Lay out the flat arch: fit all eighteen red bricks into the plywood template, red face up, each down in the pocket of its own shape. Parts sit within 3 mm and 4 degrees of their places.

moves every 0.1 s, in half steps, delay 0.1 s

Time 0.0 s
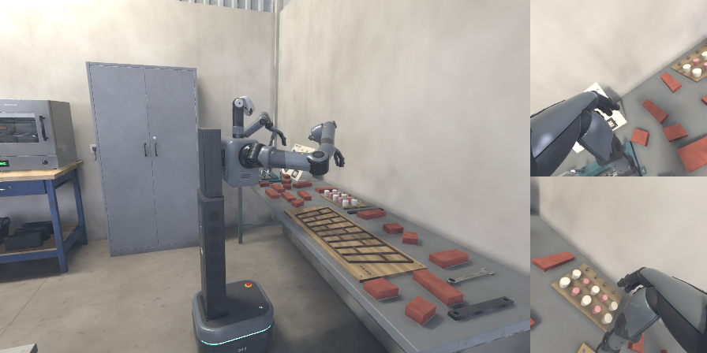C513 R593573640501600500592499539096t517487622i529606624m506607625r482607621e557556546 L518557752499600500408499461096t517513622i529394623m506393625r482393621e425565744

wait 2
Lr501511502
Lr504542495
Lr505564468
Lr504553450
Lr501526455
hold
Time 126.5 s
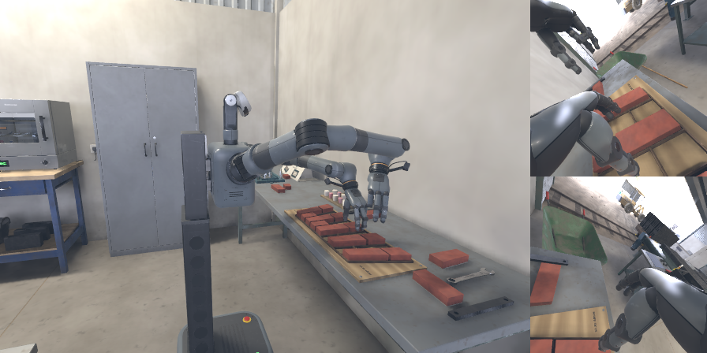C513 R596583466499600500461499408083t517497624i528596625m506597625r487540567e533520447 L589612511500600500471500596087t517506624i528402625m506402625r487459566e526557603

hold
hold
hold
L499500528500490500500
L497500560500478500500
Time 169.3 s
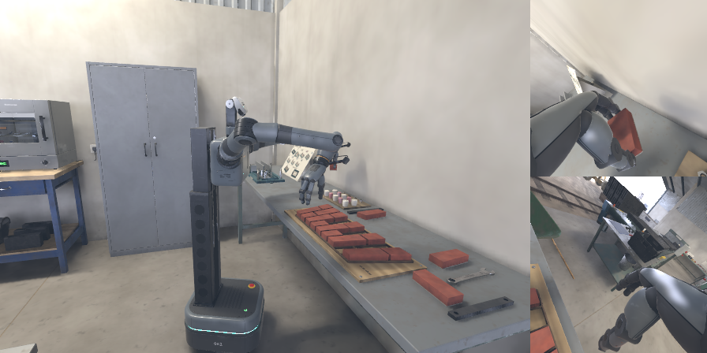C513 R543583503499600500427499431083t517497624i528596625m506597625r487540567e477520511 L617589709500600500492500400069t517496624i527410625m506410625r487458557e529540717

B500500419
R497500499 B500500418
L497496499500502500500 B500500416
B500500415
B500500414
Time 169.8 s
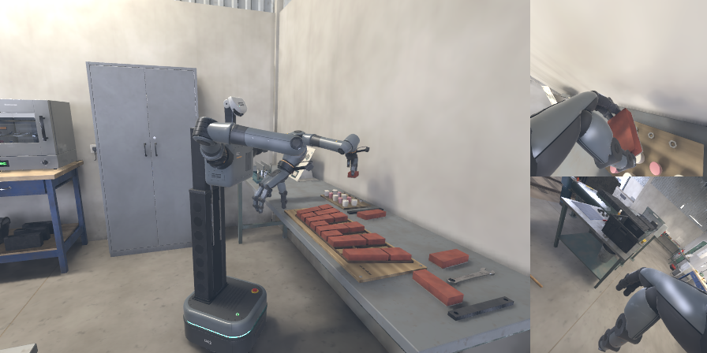C513 R501583477499600500410499456083t517497624i528596625m506597625r487540567e440520504 L633589651500600500462500407069t517496624i527410625m506410625r487458557e551541685

B500500415
B500500415
B500500416
B500500418
B500500421
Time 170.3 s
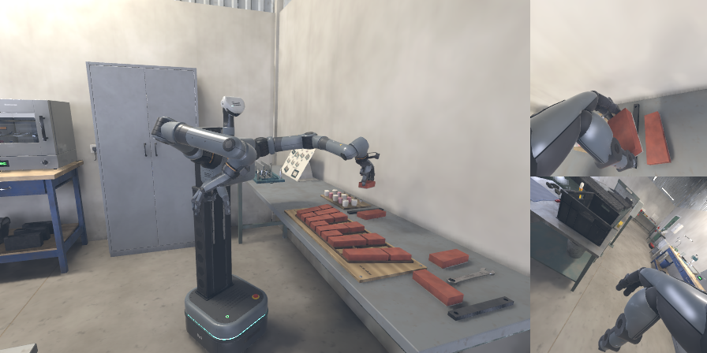C513 R449583465499600500401499487083t517497624i528596625m506597625r487540567e400520510 L630589589500600500435500424069t517496624i527410625m506410625r487458557e563540647

B500500424
L501498502 B500500428
B500500432
B500500437
L499498503 B500500442
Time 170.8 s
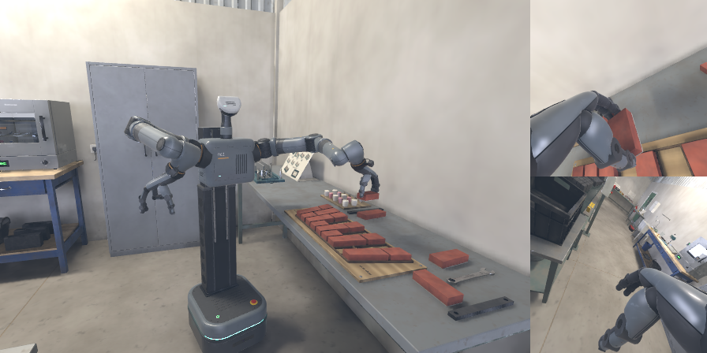C513 R403583468499600501401499515083t517497624i528596625m506597625r487540567e369520525 L611589537500600500416500446069t517496624i527410625m506410625r487458557e563540611

B500500448
R503498501 L501498504 B500500452
B500500459
B500500465
B500500471
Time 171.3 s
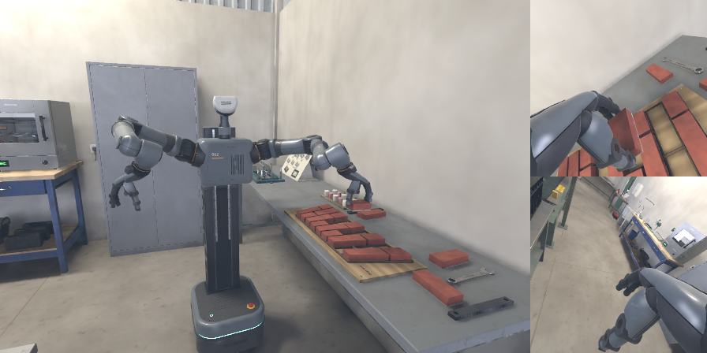C513 R373583478500600501406499534083t517497624i528596625m506597625r487540567e350520540 L590589506500600500407500463069t517496624i527410625m506410625r487458557e557540588

L503498501500498500500 B500500478
R502500499 B500500485
L503498503 B500500492
hold
R503498501
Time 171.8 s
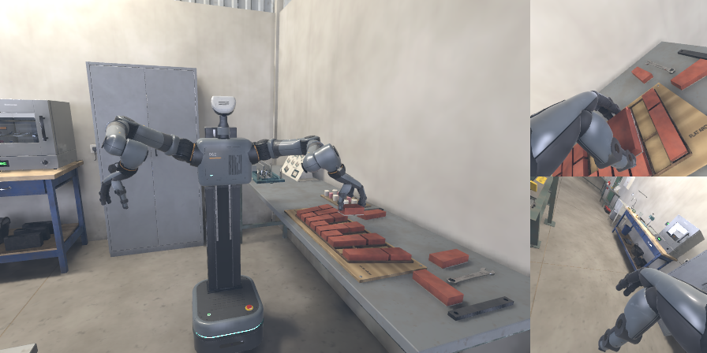C513 R362583483500600501409499541083t517497624i528596625m506597625r487540567e344520547 L581588494500600500405500469069t517496624i527410625m506410625r487458557e554540579

hold
hold
L498498501
hold
hold
L501520502
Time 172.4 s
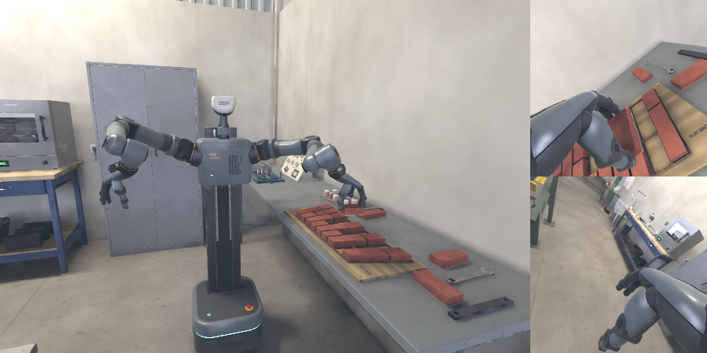C513 R362583483500600501409499541083t517497624i528596625m506597625r487540567e344520547 L581589495500600500405500469069t517496624i527410625m506410625r487458557e554540579

L501546502
L501572504
L503584503
L503588503
L503580503e499526498
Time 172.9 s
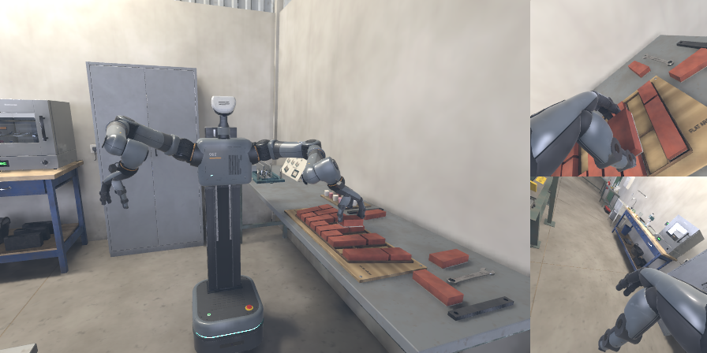C513 R362583483500600501409499541083t517497624i528596625m506597625r487540567e344520547 L581603495500600500405500469069t517496624i527410625m506410625r487458557e555546579

L501562504
L501542502
L501520502
hold
hold
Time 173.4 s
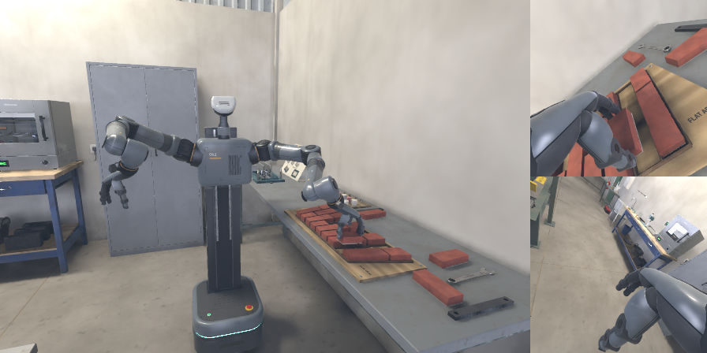C513 R362583483500600501409499541083t517497624i528596625m506597625r487540567e344520547 L582618496500600500405500469069t517496624i527410625m506410625r487458557e554552578

hold
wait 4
L492504488
L485514475501502502500
L487524479
L495530491
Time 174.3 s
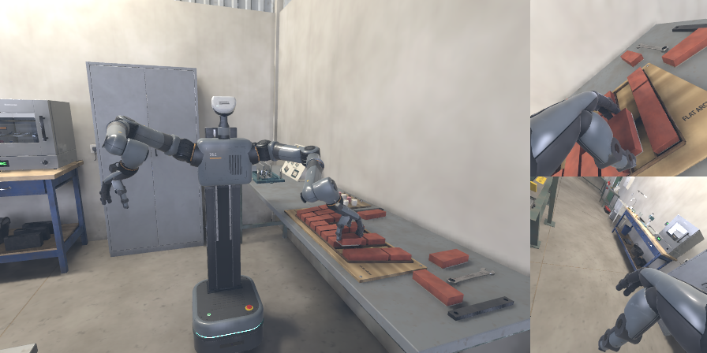C513 R362583483499600501409499541083t517497624i528596625m506597625r487540567e344520547 L581620493500600500405500470069t517496624i527410625m506410625r487458557e552554576

L499526498
L501520502t501485500i500507500m500508499r500499500
L501516502t500495500i500502500m500503500r500499500
L498514501t500501500i500499500m500499500r500501500
L498508501t500501500i500499500m500499500r500501500
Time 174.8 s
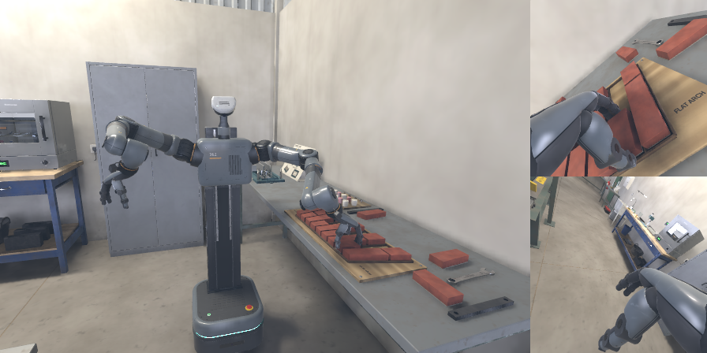C513 R362583483500600501409499541083t517497624i528596625m506597625r487540567e344520547 L580627492499600501405499470069t517496624i528410625m506410625r486457557e551557574

Lt500501500i500498500m500498500
Lt500501500
Lm500499500
hold
Li500501500
L500500500t500501500m500499500r500501503
Li500499500r500501505
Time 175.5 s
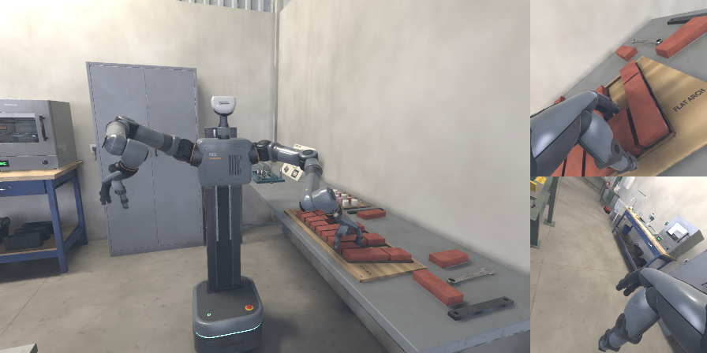C513 R362583483500600501409499541083t517497624i528596625m506597625r487540567e344520547 L580628492499600500405500470074t517499624i528408625m506408625r487458557e551558574

Lm500499500r500501505
Lm500499500r500501506
L500500500r500500505
Lr500500504
L500486500t500501500
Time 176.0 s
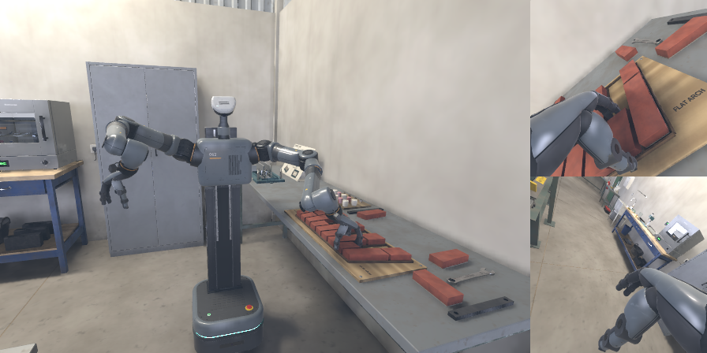C513 R362583483500600501409499541083t517497624i528596625m506597625r487540567e344520547 L580628492499600500405500470076t516500624i528407625m506406625r487460564e551558574

L501460502r500500501
L510440511499496498500t500496500i500503500m500505500
Re500498500 L524434532499490498500e522462526
L540448554500482500500i500503500m500504500
L554464572500476500500t500498500i500501500
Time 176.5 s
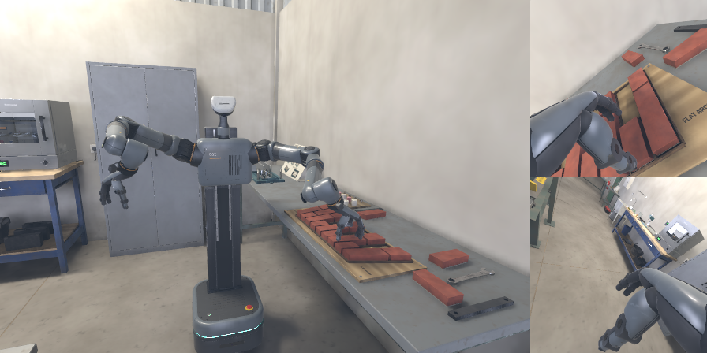C513 R362583483500600501409499541083t517497624i528596625m506597625r487540567e344520547 L582617495500600500406500467072t516498624i528409625m506410625r487460566e554552577

L564484584502472499500t501491500i500504500m500504499r500500498
L568494589503470501500t500499500i500499500m500501500r500500501
L566498587501470502500t500492500i500503500m500504500r500500499
L559500579500474500500t500504500i500499500m500498501r500500501e521486548
L548500566500478500500m500498500
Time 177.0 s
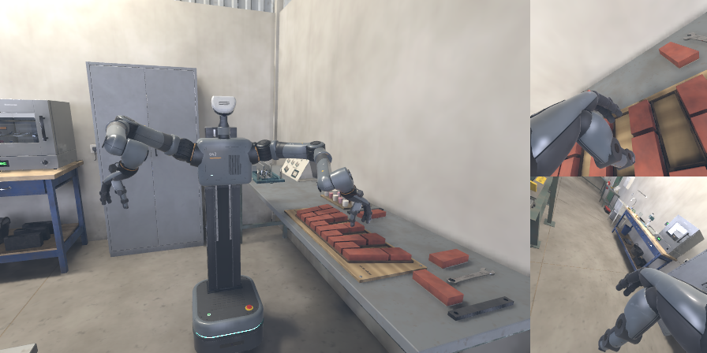C513 R362583483500600501409499541083t517497624i528596625m506597625r487540567e344520547 L599612517500600500417500444064t517492624i527411625m506413625r487460566e563548592

L536498549502484499500r500500501
L523500530502490499500
L510500511
hold
hold
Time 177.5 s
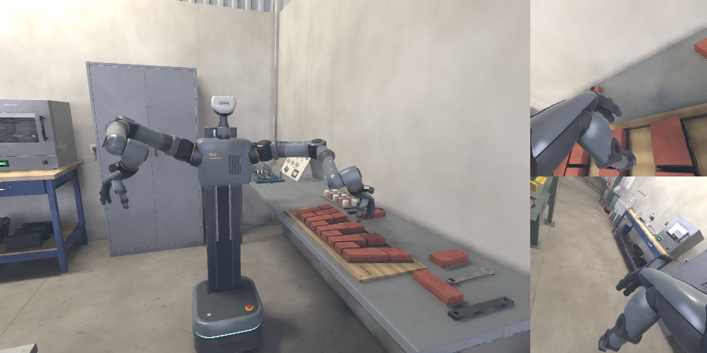C513 R362583483500600501409499541083t517497624i528596625m506597625r487540567e344520547 L608612529500600500425501433068t517495624i527411625m506411625r487460567e565547599

hold
B502500500
B506500500
B512500500
L501502497 B519500501
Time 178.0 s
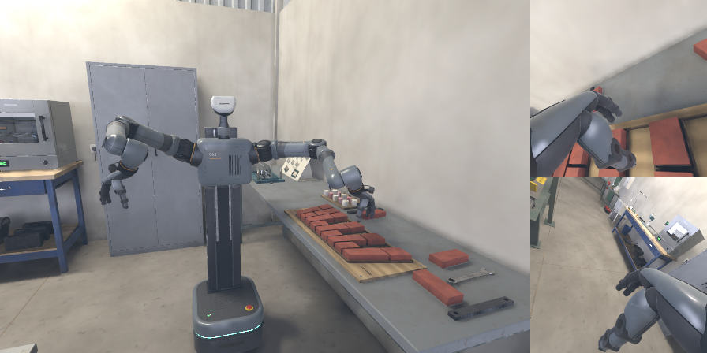C513 R362583482500600500409499541083t517497624i528596625m506597625r487540567e344520546 L608612528501600500425501434068t517495624i527411625m506411625r487460567e565547597

B526500502
B533500502
B539500502
B544500502
B548500502
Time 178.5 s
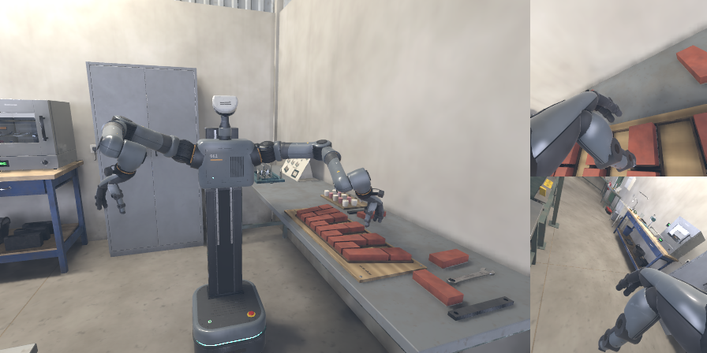C513 R367583467500600500409499540083t517497624i528596625m506597625r487540567e349520531 L612612514501600500425501433068t517495624i527411625m506411625r487460567e570547583

B553500503
B558500503
B561500503
B564500503
B567500503
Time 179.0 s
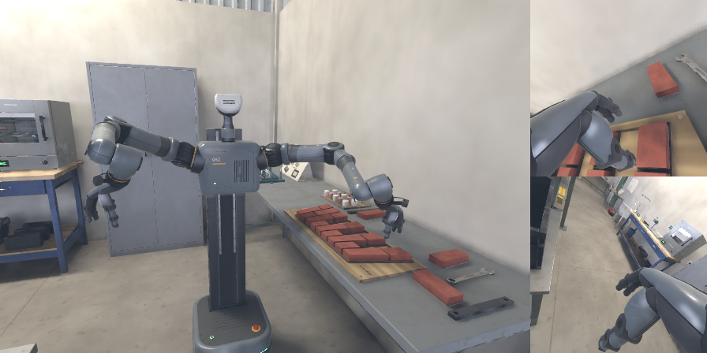C513 R377583438500600501408499540083t517497624i528596625m506597625r487540567e358520502 L621612487501600501426501433068t517495624i527411625m506411625r487460567e578547556

B568500503
B568500504
B569501504
B569501504
B568500502
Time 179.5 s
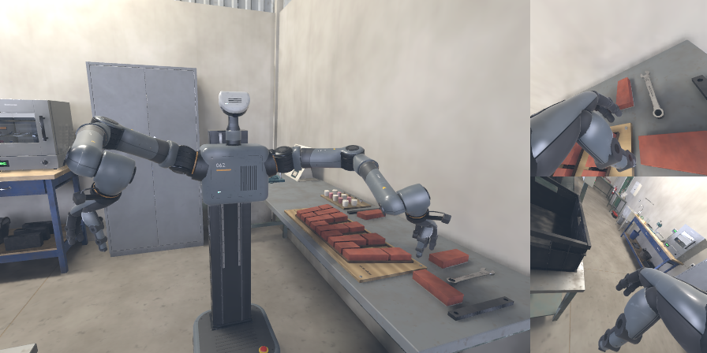C513 R389583401500600501408499538083t517497624i528596625m506597625r487540567e370520465 L633612454501600501427501432068t517495624i527411625m506411625r487460567e589547522

B566500500
B564500502
B562500503
B558500503
B554500503
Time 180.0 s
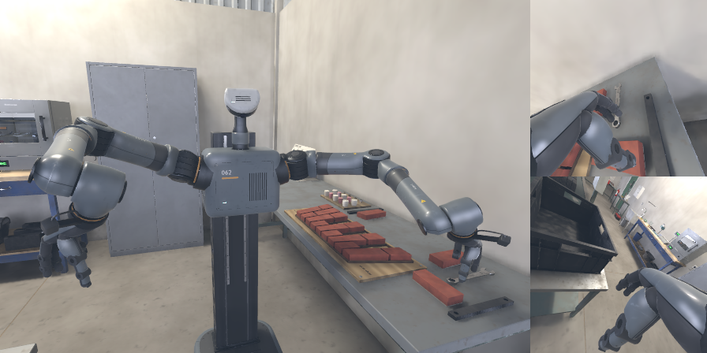C513 R401583367500600501407499538083t517497624i528596625m506597625r487540567e381520430 L645612421501600501428501431068t517495624i527411625m506411625r487460567e600547489

B549500503
B544500502
B538500502
B532500501
B526500501
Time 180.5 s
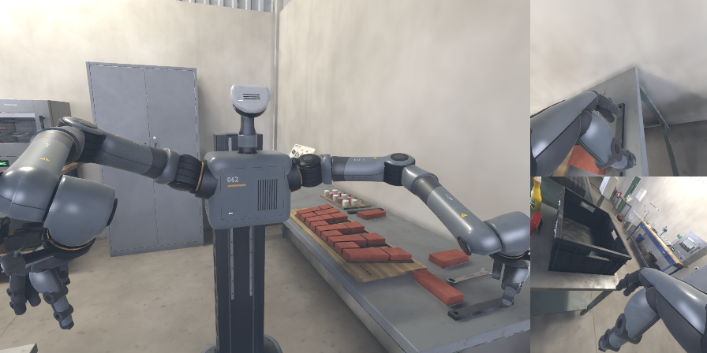C513 R411583341499600501407499537083t517497624i528596625m506597625r487540567e390520405 L654612398501600501428501430068t517495624i527411625m506411625r487460567e608547466

B520500501
B513500501
B506500500
B501500502
B500500509
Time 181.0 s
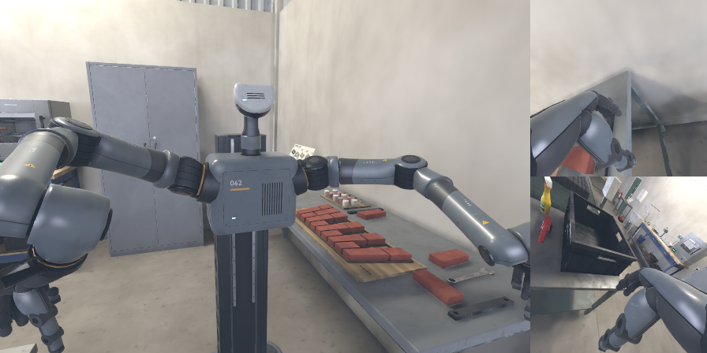C513 R415584332499600501407499536083t517497624i528596625m506597625r487540567e393520396 L657612389500600501428501430068t517495624i527411625m506411625r487460567e611547458

B500500520
R504500499 B500500531
L504502501 B499500540
R504498501 B500500548
L502500506 B500500555
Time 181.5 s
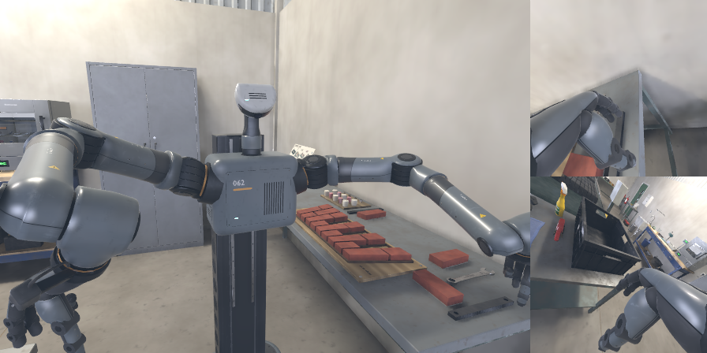C513 R427584327500600501404499529083t517497624i528596625m506597625r487540567e401520389 L664612404501600501434501424068t517495624i527411625m506411625r487460567e613547468

B500500561
R502500499 L501500502500498500500 B500500567
B500500572
B500500576
B500500580
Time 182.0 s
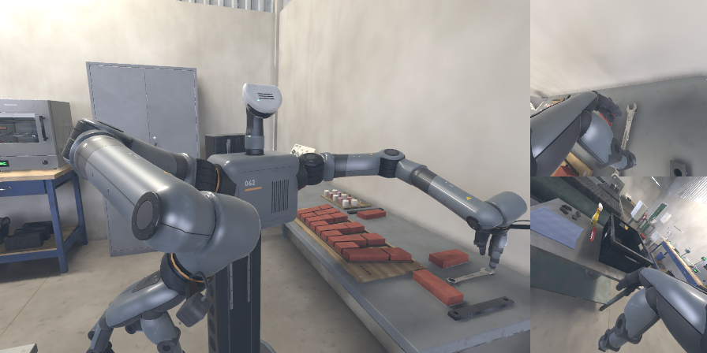C513 R465583318499600501400499505083t517497624i528596625m506597625r487540567e425520372 L678612450500600501455501411068t517495624i527411625m506411625r487460567e613547499

B500500582
B500500583
R500500500 B500500582
R500500500 L498500501 B500500580
B500500577
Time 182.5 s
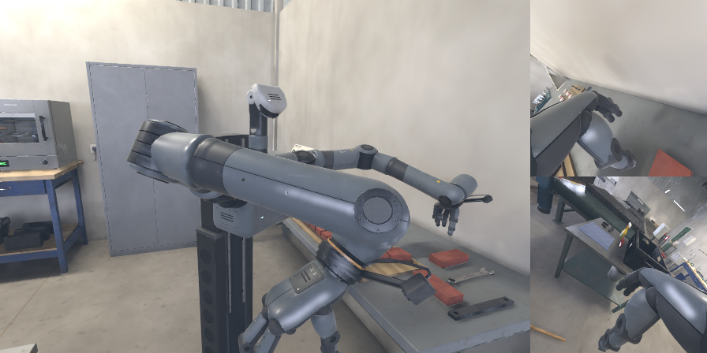C513 R515583321499600500403499475083t517497624i528596625m506597625r487540567e461520360 L678612510500600501484501401068t517495624i527411625m506411625r487460567e601547537

B500500573
B500500567
L499498498 B500500562
R497500499 B500500554
B500500547
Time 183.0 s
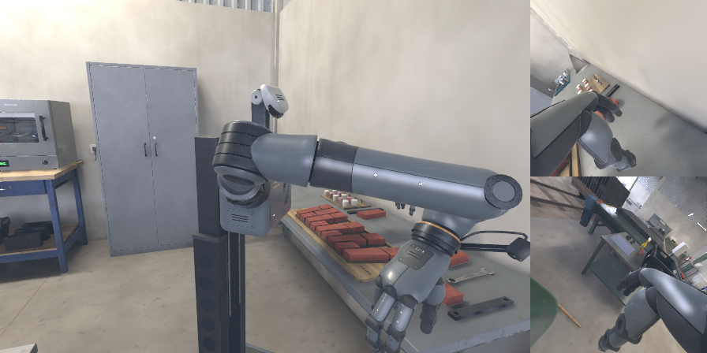C513 R557583335499600500413499450083t517497624i528596625m506597625r487540567e494520358 L664612560500600501510501401068t517495624i527411625m506411625r487460567e582547567

B500500537
R497500499 L501498497 B500500528
L501498496 B500500520
B500500511
R497500497 L501500497500502500500
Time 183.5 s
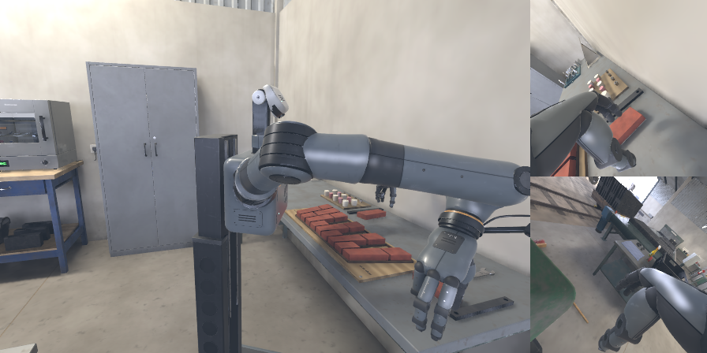C513 R575583346499600500421499439083t517497624i528596625m506597625r487540567e511520361 L652612584500600501524501403068t517495624i527411625m506411625r487460567e570547579

hold
hold
hold
hold
hold
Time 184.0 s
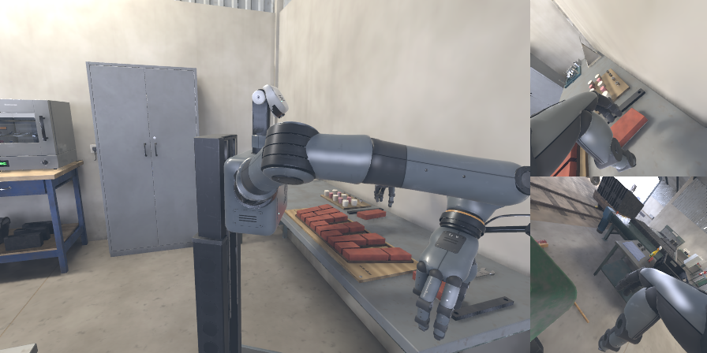C513 R576583346499600500421499439083t517497624i528596625m506597625r487540567e511520361 L652612584500600501523501403068t517495624i527411625m506411625r487460567e570547580

L486502515500494500500
L471504533500486500500
L464514542498482501500
L466528541498484501500
L478536529500488500500
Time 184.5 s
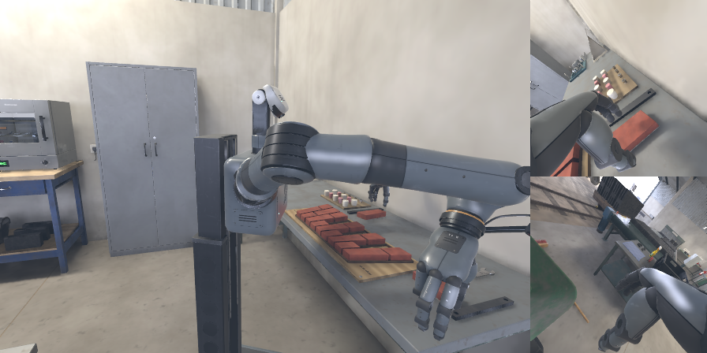C513 R576583346499600500421499439083t517497624i528596625m506597625r487540567e511520361 L646614591500600500533500406068t517495624i527411625m506411625r487460567e567546583

L490536514
L496522501500498500500
hold
hold
hold
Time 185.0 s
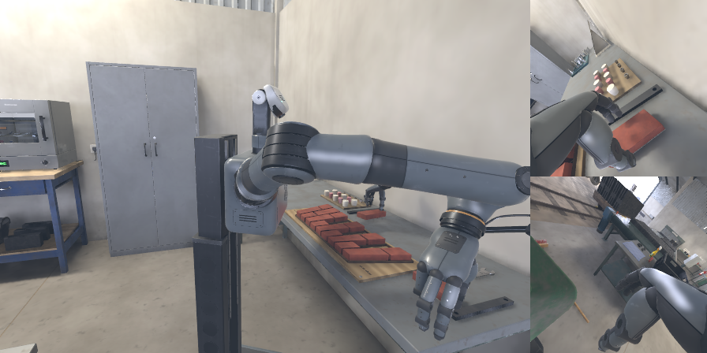C513 R576583346499600500421499439083t517497624i528596625m506597625r487540567e511520361 L644620594500600500537500407068t517495624i527411625m506411625r487460567e566548584

hold
hold
L492520507i500498500
L485538511500498500500t500495500i500501500m500503500r500500499
L486540509t500499500i500501500m500502500r500501500
L494532502t500496500i500503500m500504500r500500501
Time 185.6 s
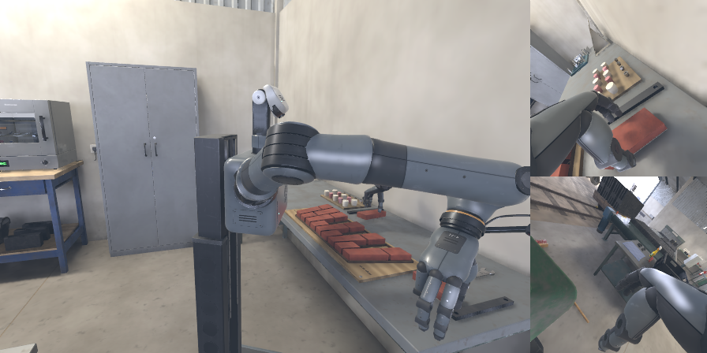C513 R576583346499600500421499439083t517497624i528596625m506597625r487540567e511520361 L642624595500600500537500407068t517495624i527410625m506411625r487460567e565549585

L500520500i500503500m500503500r500500501
Li500503500
Li500503500
Lt500494500m500504500r500500499
Lt500499500m500503500
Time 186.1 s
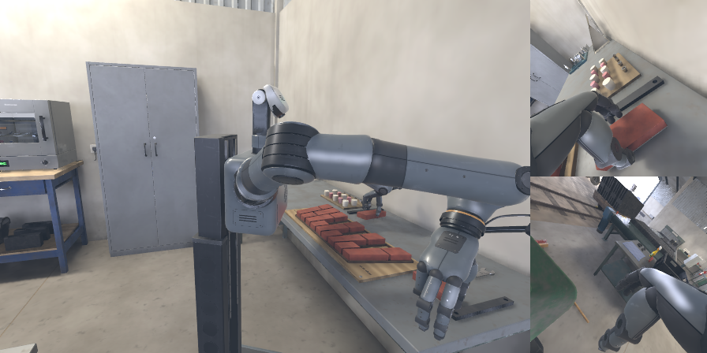C513 R576583346499600500421499439083t517497624i528596625m506597625r487540567e511520361 L641629595500600500538500407060t517491624i527414625m506415625r487460567e565551585

Lt500494500i499506500m500505500
L500498500t500497500i499510500m500505500
Lm500501500
Lt500499500i500500499m500501500
Lt500490499i500502499m500504499r500500499
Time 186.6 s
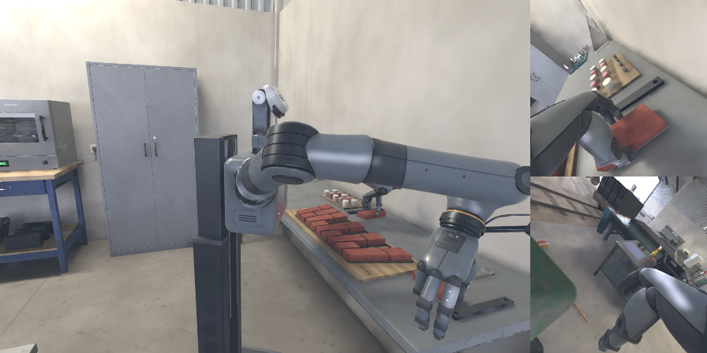C513 R576583346499600500421499439083t517497624i528596625m506597625r487540567e511520361 L641629596500600500538500407052t517488624i526421625m506419625r487460566e565551585

Lt501483498i500505499m500508498r500500497
L499494498t501481497i499508499m500509498
L500468500t501481497i499510499m500511498r500500497
L501438496500504500500t501481497r500500497
L501426472500524500500
L504428444500548500500r500500497e477458514
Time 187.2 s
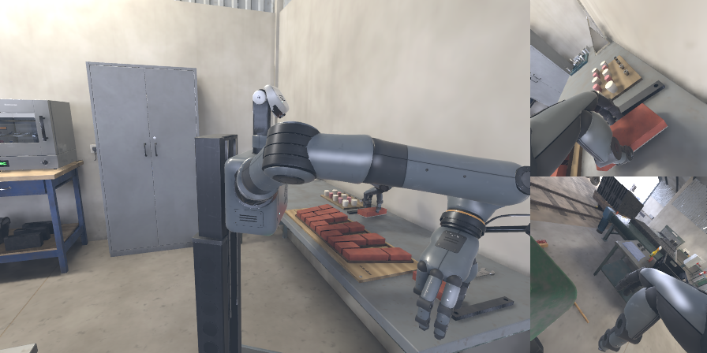C513 R576583347499600500421499439083t517497624i528596625m506597625r487540567e511520361 L642623595500600500536500407049t517486624i527420625m506420625r487460562e564549586

L508448425499562498500
L510470416499570498500r500500497
L510488412500572500500
L512494411500574500500
L511496414500574500500r500499499
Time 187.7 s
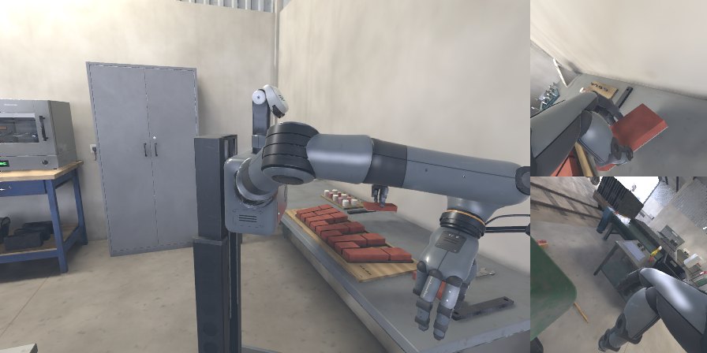C513 R576583346499600500421499439083t517497624i528596625m506597625r487540567e511520361 L644612575500600500480500402049t517486624i527420625m506420625r487460558e558542589

L507496415500572500500
L503496415499574498500
L498496418499572498500t502481497r500499499
L491496418499574498500e484488508
L486498420498574501500
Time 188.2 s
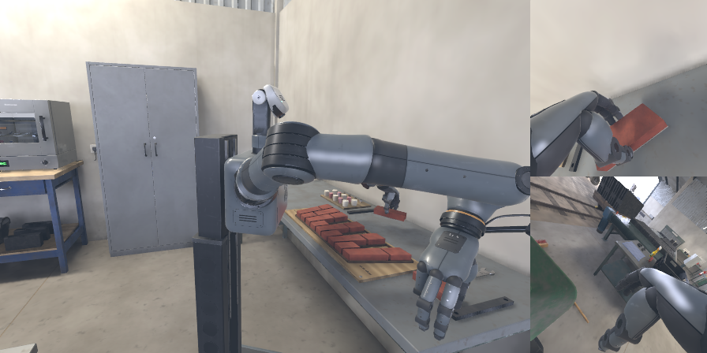C513 R576583346499600500421499439083t517497624i528596625m506597625r487540567e511520361 L646612552500600501422500438049t517486624i527420625m506420625r487459557e555541591

L480496422498574501500
L475496426497572499500
L468496426497574499500
L463496430500572500500
L457498430500574500500
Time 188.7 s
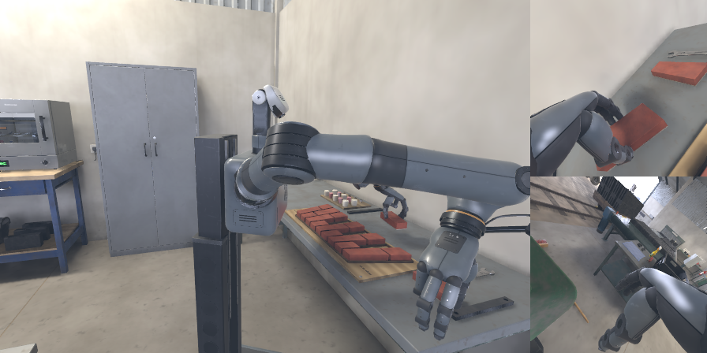C513 R576583346499600500421499439083t517497624i528596625m506597625r487540567e511520361 L640612531500600500400500503049t517486624i527420625m506420625r487458557e551539593

L453498431498574501500
L448496433498572501500
L442496435498572501500
L440498436498574501500e510490492
L440498436498574501500e522490484
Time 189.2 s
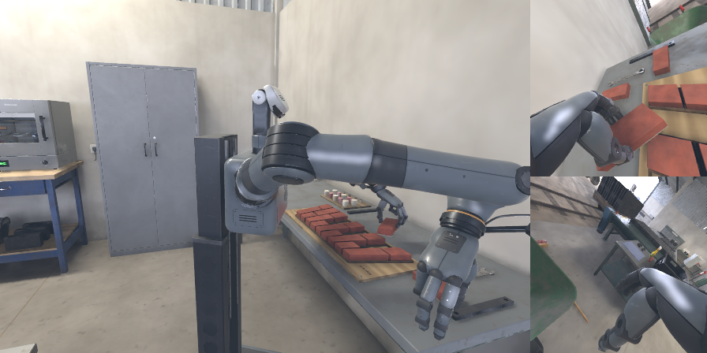C513 R576583346499600500421499439083t517497624i528596625m506597625r487540567e511520361 L627612513500600500425500566049t517486624i527420625m506420625r487458557e550538593

L442502435500572500500
L445506438501568502500
L456514452499554503500
L467518465499538503500
L482512483499520503500
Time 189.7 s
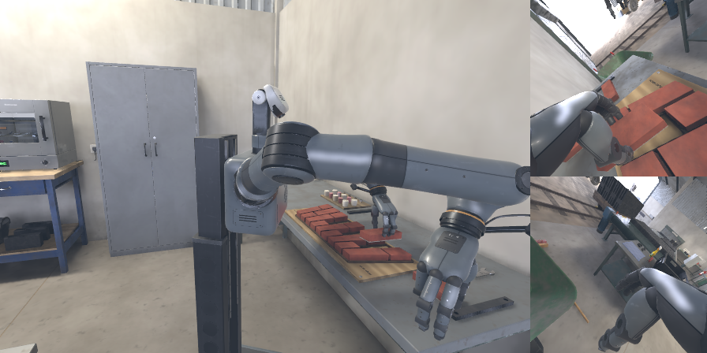C513 R576583346499600500421499439083t517497624i528596625m506597625r487540567e511520361 L612614497501600500479500598049t517486624i527420625m506420625r487458557e558538589

L494502496
L500498500500500500500
hold
hold
L495510504
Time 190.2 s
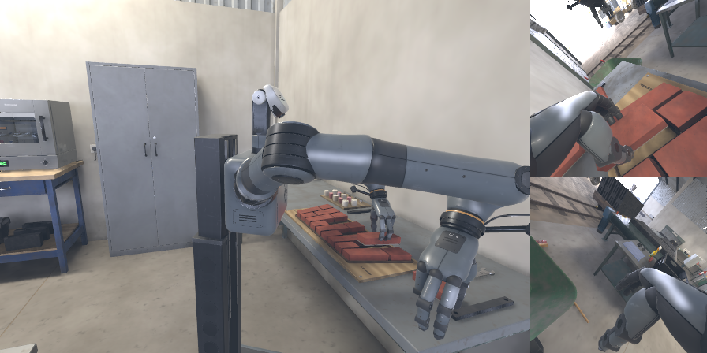C513 R576583346499600500421499439083t517497624i528596625m506597625r487540567e511520361 L610616494500600500488500599049t517486624i527420625m506420625r487458557e560539587

L491524510500502500500
L492530509
L497528503t501486498i500507499m500508498r500499500
L500520500t500495500i500502500m500503500
L500508500t500501500i500499500m500499500r500501500
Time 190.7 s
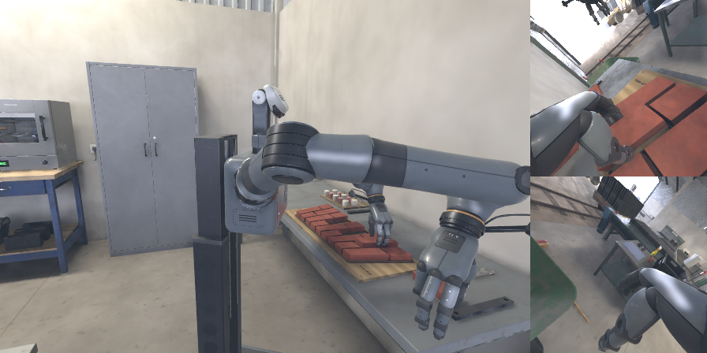C513 R576583346499600500421499439083t517497624i528596625m506597625r487540567e511520361 L609622496500600500489500599049t517486624i527420625m506420625r487458557e560542588

Lt500501500r500501500
L498502501t500503500i500497500m500497500
Lt500505500i500496500m500496500r500501504
Lr500501505
Lt500504500r500501505
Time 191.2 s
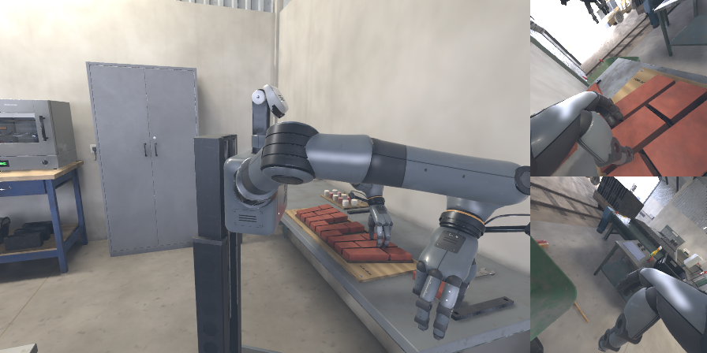C513 R576583346499600500421499439083t517497624i528596625m506597625r487540567e511520361 L609623496500600500489500599053t517488624i527418625m506418625r487459557e561542588

L500496500t499504500i500498500m500498500r500500504
L503474501t499509500i501494500m500492500r500500504
L514450497500498500500t500507500m500493500r500500504
L547448488500496500500t500504500m500496500e516482484
L580460481500492500500
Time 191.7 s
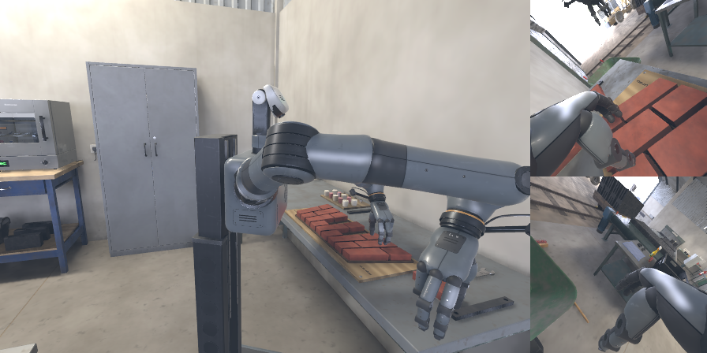C513 R576583346499600500421499439083t517497624i528596625m506597625r487540567e511520361 L610618496500600500488500599068t516496624i527412625m506411625r487460565e560540588

L604476475500490500500t500499500r500500501
L613490472500488500500
L617496473500488500500
L617498473499486498500e558522429
L617500471499486498500e557522419
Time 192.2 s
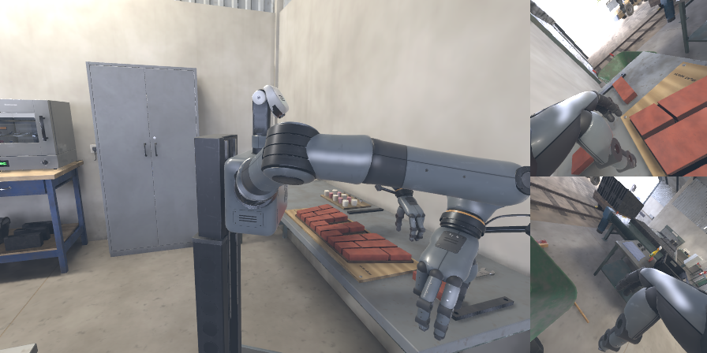C513 R576583346499600500421499439083t517497624i528596625m506597625r487540567e511520361 L637612489499600500479500598069t517496624i527411625m506410625r487460567e574544575

L613504472501488497500e547526416
L605512475501490497500e543530409
L594520478499490498500
L569534485499492498500
L542542492
